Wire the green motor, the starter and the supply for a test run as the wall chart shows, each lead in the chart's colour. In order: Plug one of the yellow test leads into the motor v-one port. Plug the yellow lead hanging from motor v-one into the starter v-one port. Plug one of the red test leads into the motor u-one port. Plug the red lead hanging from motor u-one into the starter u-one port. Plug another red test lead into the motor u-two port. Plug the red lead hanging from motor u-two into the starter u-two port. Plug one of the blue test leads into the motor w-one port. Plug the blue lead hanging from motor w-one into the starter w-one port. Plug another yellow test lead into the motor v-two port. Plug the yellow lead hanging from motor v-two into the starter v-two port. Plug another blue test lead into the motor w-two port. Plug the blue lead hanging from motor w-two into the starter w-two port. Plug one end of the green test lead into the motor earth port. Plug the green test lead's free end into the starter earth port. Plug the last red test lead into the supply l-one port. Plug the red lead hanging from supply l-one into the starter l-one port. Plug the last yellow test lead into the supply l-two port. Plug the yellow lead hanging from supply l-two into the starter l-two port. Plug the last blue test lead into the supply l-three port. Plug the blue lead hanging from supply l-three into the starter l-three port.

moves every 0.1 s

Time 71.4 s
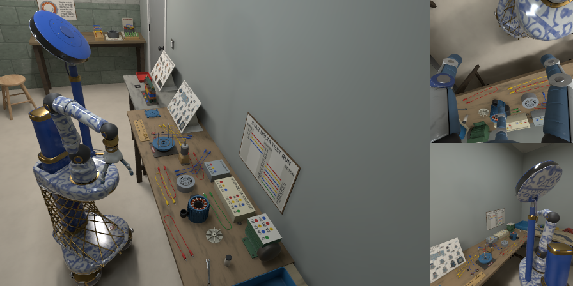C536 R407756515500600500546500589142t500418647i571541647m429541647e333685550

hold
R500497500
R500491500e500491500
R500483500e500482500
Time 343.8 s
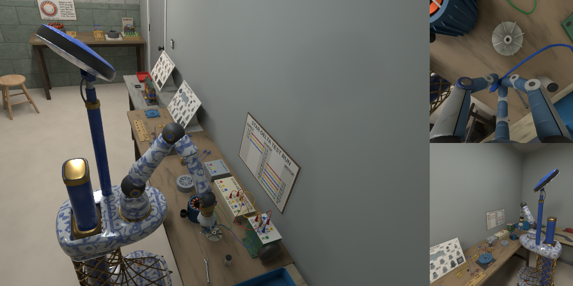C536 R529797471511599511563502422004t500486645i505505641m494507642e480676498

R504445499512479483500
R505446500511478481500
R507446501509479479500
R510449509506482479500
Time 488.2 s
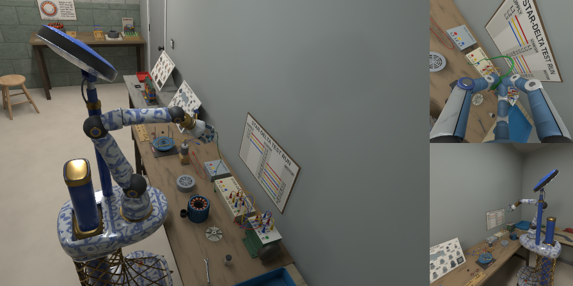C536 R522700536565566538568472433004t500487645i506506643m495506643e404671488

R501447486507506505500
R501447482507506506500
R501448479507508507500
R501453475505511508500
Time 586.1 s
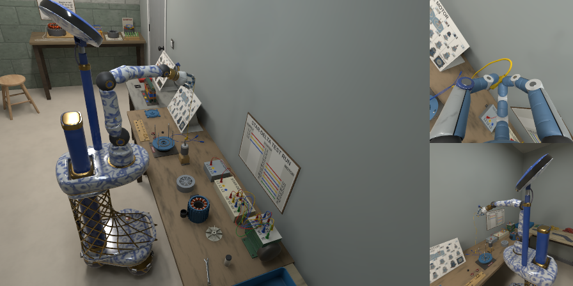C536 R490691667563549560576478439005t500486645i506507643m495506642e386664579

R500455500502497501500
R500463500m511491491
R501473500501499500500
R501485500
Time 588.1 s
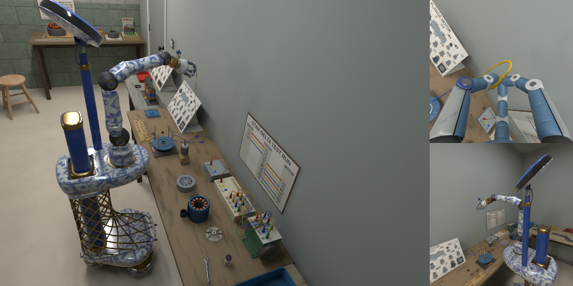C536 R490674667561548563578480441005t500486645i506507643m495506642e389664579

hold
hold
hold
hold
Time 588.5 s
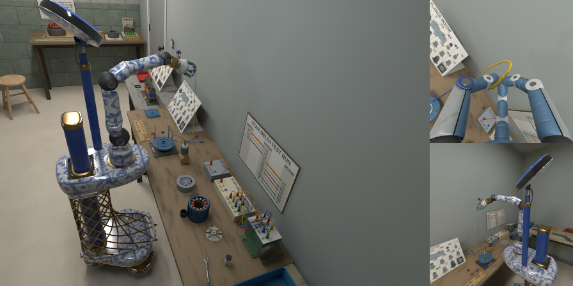C536 R490674667561548563578480441005t500486645i506507643m495506642e389664579

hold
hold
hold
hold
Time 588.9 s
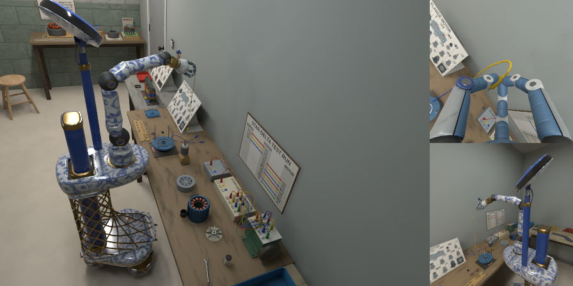C536 R490674667561548563578480441005t500486645i506507643m495506642e389664579

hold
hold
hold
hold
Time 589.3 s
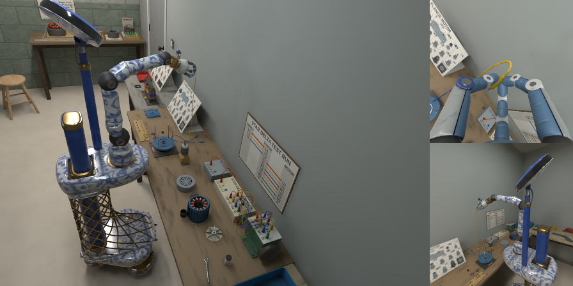C536 R490674667561548563578480441005t500486645i506507643m495506642e389664579

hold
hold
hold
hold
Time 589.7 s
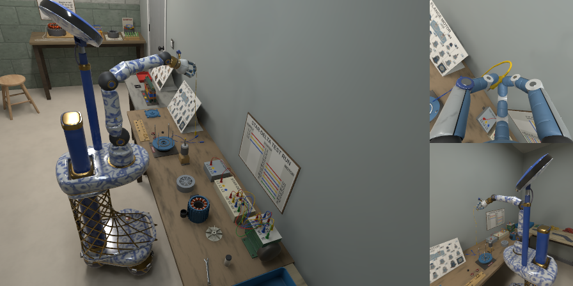C536 R490674667561548563578480441005t500486645i506507643m495506642e389664579

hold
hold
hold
Rt500515492i489489491
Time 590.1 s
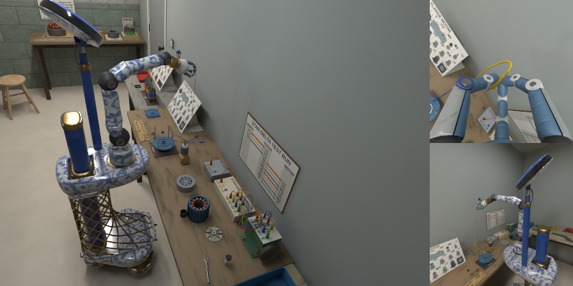C536 R490674667561548563578480441005t500486645i506507643m495506642e389664579

hold
hold
hold
hold
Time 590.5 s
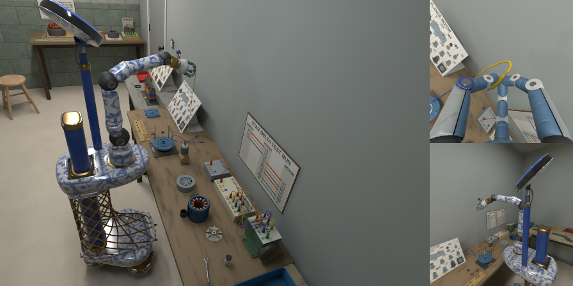C536 R490674667561548563578480441005t500486645i506507643m495506642e389664579

hold
hold
hold
hold
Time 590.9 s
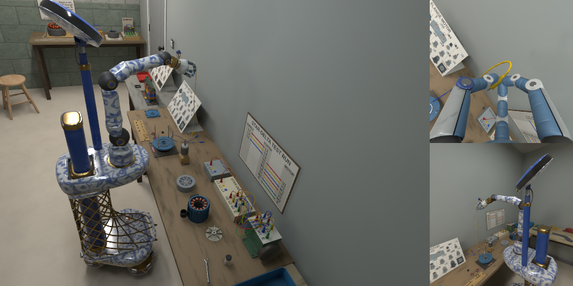C536 R490674667561548563578480441005t500486645i506507643m495506642e389664579

hold
hold
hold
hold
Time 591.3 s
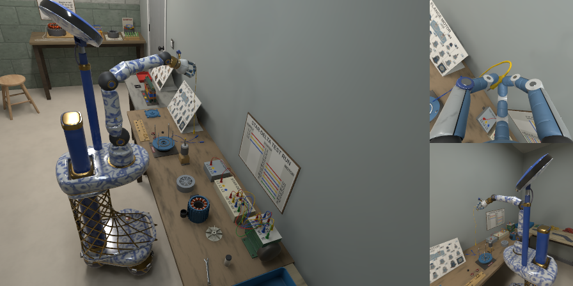C536 R490674667561548563578480441005t500486645i506507643m495506642e389664579

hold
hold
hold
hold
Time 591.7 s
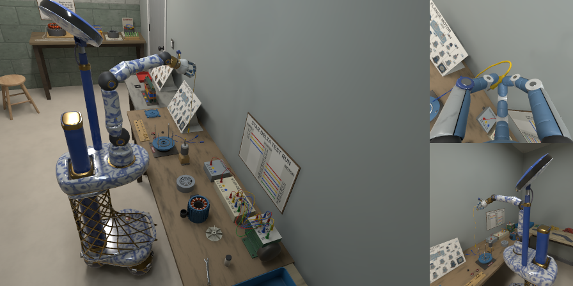C536 R490674667561548563578480441005t500486645i506507643m495506642e389664579

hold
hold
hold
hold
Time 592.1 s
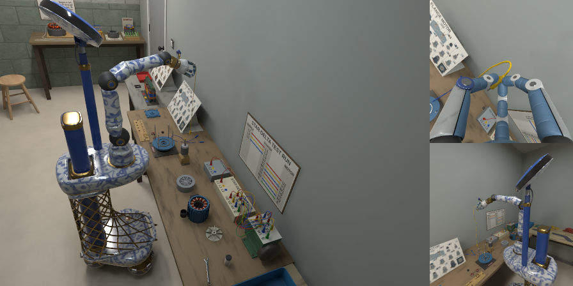C536 R490674667561548563578480441005t500486645i506507643m495506642e389664579

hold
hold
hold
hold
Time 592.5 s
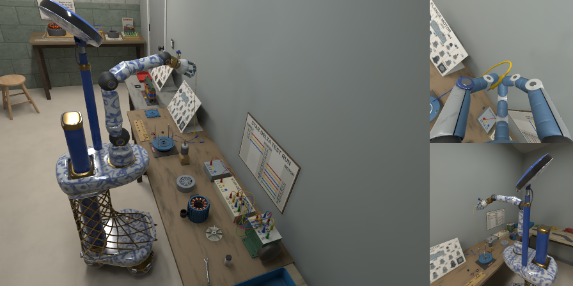C536 R490674667561548563578480441005t500486645i506507643m495506642e389664579

R507500494
R514501489500501501500
R515508489499505505500
R512515492497510509500
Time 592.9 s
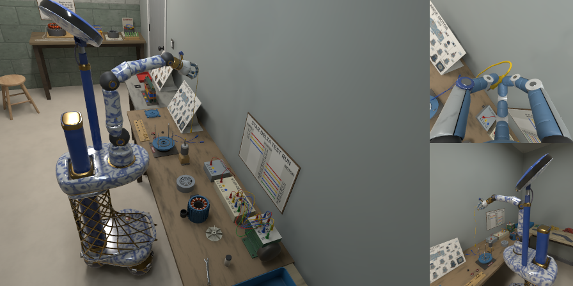C536 R493675664561549562577481440005t500486645i506507643m495506642e391664580

R509512494498513508500
R508507494500513505500t500516491i487488490m512490490
R507513493501509502500t500515492i488489491m511491491
R508524493
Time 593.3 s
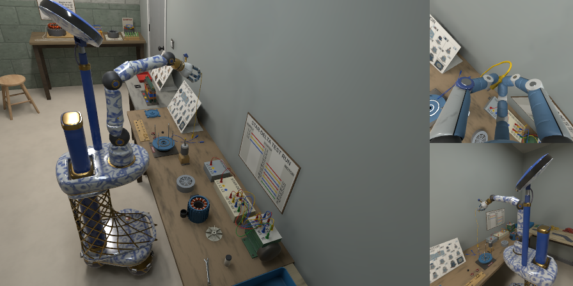C536 R498681661565557550567487427005t500486645i506507643m495506642e393664581

R508535493
R507539493
R505530494
R504517496
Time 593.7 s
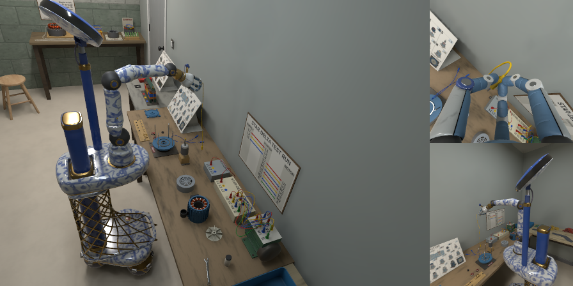C536 R501696658566556550567487427005t500486645i506507643m495506642e392664581

R502510498
R501508499
R500508500
R500509500
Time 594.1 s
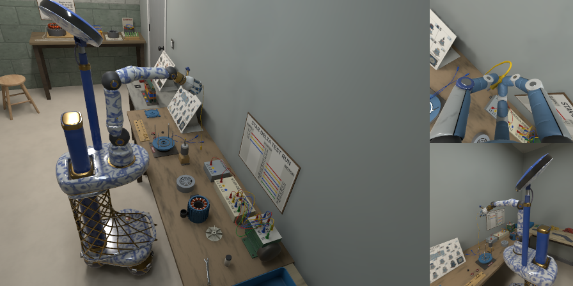C536 R502700658566556550567487427005t500486645i506507643m495506642e392664581

R499511500
R500514500
R502520501499500499500
R505528501498500499500
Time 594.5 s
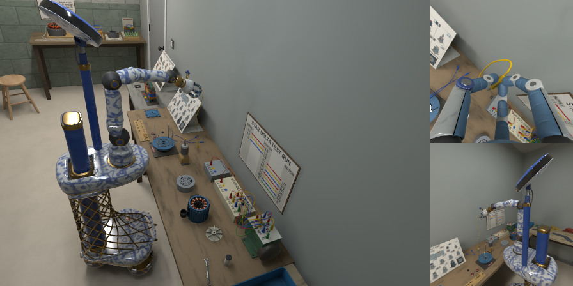C536 R502705658566556550567487427005t500486645i506507643m495506642e393664581

R507538497497500498500
R508544491497501498500
R507544480496503499500
R506540471496505499500
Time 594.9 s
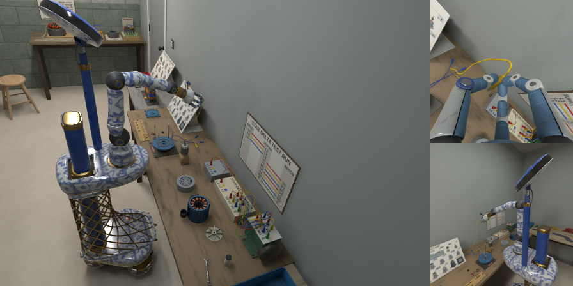C536 R505723654568557546565482426005t500486645i506507643m495506642e397664582

R505536464497506500500t500516491i487488489m512490490
R505532461497506500500t500515492i488489491m511491492
R505531459497507500500t500518490i486487488m514489489
R505531458497507500500t500515492i488489491m511491492
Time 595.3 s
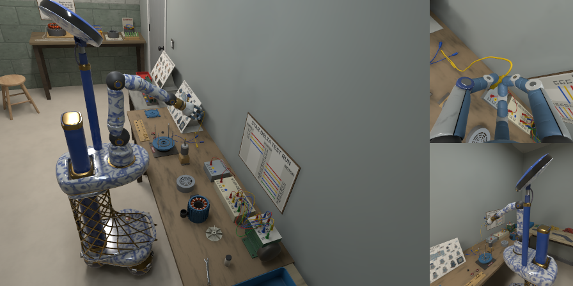C536 R508738638572558537558478422005t500486645i506506643m495506642e397664582

R505531458497507500500t500518490i486487488m514489489
R506531458498506500500t500515492i488489491m511491492
R509532460499504499500
R512534463500502497500
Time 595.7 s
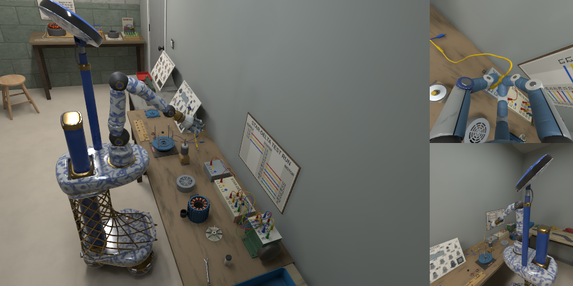C536 R510749623575559530552476418005t500486645i506506643m495506642e402664582

R517535466502499495500m511491491
R520536469504496494500t500517491i487488489m512490490e549510503
R524536474507492492500e562517501
R527536478508490490500t500519489i484486487m515488488
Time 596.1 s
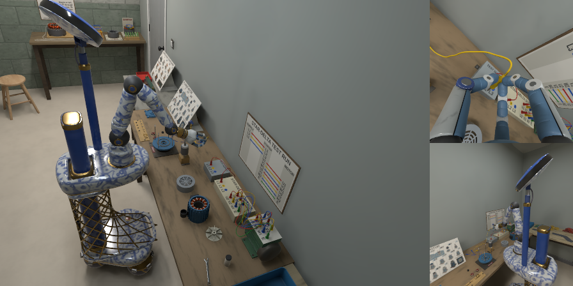C536 R519766608578550536554475419005t500486645i506506643m495506642e422668582

R529536481509491489500t500521487i482485484m518487485
R529535484509492488500t500522486i481485483m519487483
R529534491510495486500m518487484
R529535498510498486500
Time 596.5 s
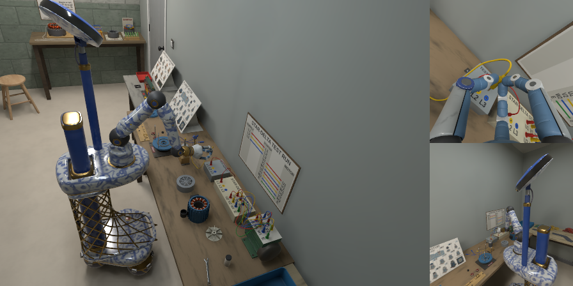C536 R531781602580531551559475423004t500486645i506506642m495506642e452685577

R524539504508501488500
R517543507506502491500
R509538505
R504529502501501498500
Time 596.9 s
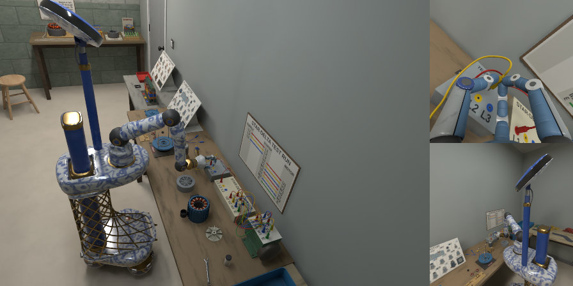C536 R538798604583517553555475421004t500486645i506506642m495506642e469707575

R501515500t500519489i483486487m516488487
R500505500t500515492i489489491m511491491
hold
hold
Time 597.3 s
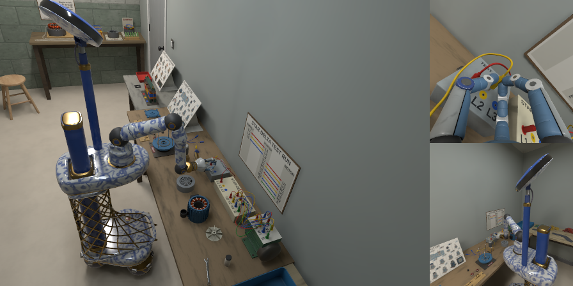C536 R538802604584516552555475420005t500486645i507506643m495506642e471711575

R500504499501501504500
R499508498502502507500
R499507498501501506500
R499504500
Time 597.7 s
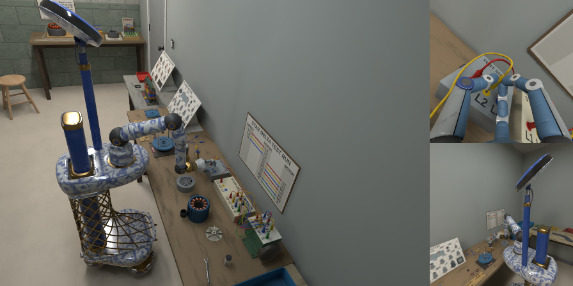C536 R538805603583521551555480419005t500486645i507506643m495506642e471711574

R500502500500500501500
hold
hold
hold
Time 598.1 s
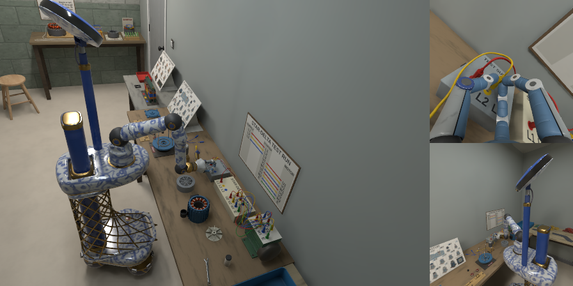C536 R538805603583522551555480419005t500486645i507506643m495506642e471711574

R500501500501500498500
R500502500501500497500
R501503500501500497500
R502502500
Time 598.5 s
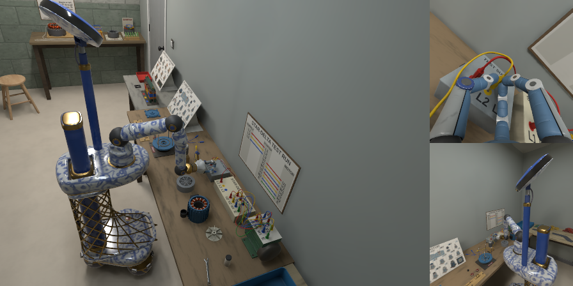C536 R538806603584518552555479419005t500486645i507506643m495506642e472713574

R502502500
R501502500
R500502500i488489491m510491492
R500502500t500518490i485488488m513489490
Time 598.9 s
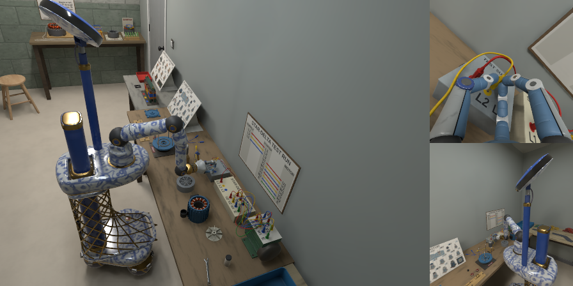C536 R538806603584518552554479419005t500486645i507507643m495506642e473714574

Rt500520488i482486485m515488487
R500502500t500522486i480485482m518486484
hold
Ri480485483
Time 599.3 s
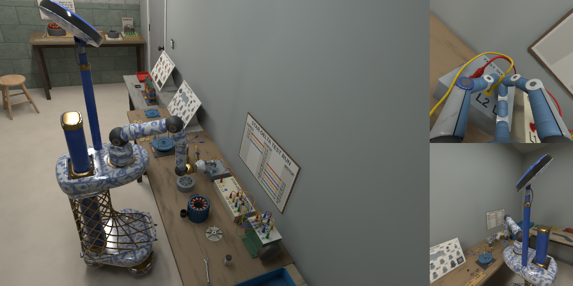C536 R538806603584518552554479419004t500486645i506507642m495506642e473714574

Rt500523486i479484482m519485483
R499503499498500503500t500524485i478483480m520484482
R497504498496500506500m520484481e496490507
R495505497495500508500
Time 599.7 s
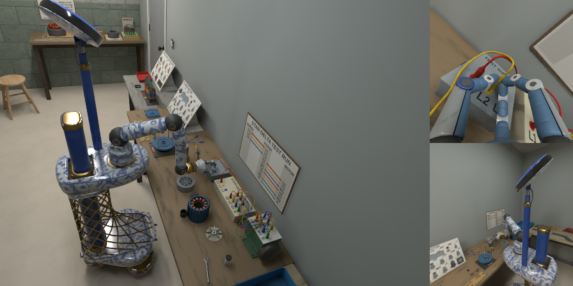C536 R538807603583523551556480419004t500487645i506507642m496506642e472712575

R494506497495500508500
R495508497496500506500
R497508498497500504500
hold
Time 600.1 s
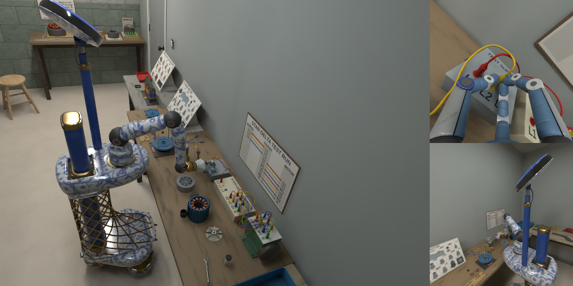C536 R537808602581530550557480420005t500487644i508507643m497507642e470709576

Ri475483479m521483480
hold
hold
Re500501493
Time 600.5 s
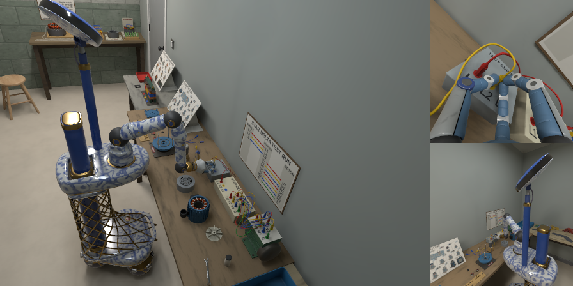C536 R537808602581530550557480420004t500487644i508507643m497507642e470709576

R498507499e499501477
Re497502464
R499506499e496504459
Re494507457
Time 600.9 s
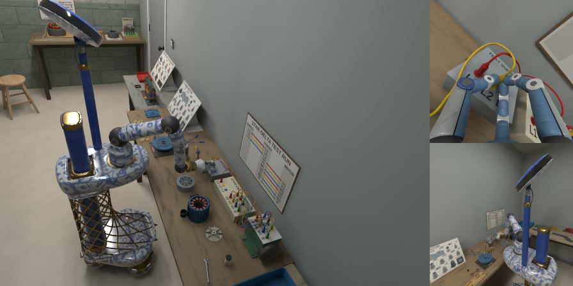C536 R537808602582530549556480420004t500487644i508507643m497507643e469709564

Re493510457
R499503499t500522486i475483480m520485481e493509464
R501500500t500513493i485489490m510491491e495503480
R502497501496499505500t500499500i501498501m495500501
